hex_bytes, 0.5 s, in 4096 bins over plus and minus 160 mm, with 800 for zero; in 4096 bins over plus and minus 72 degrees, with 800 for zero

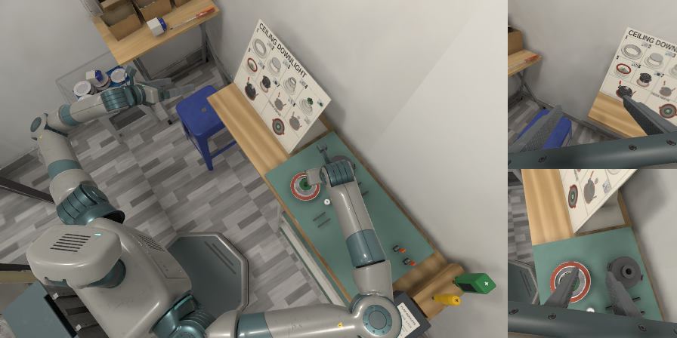R 166 1016 346, -3 93 36, 98 -4 19, 57. L -340 972 690, 60 55 58, 80 -36 -49, 128. Base. Camera 1141, -6 94 33, 100 6 0

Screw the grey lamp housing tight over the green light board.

8359CC82F95075036C8EF5A3CC1ACA6FB7CA8D0000800800800
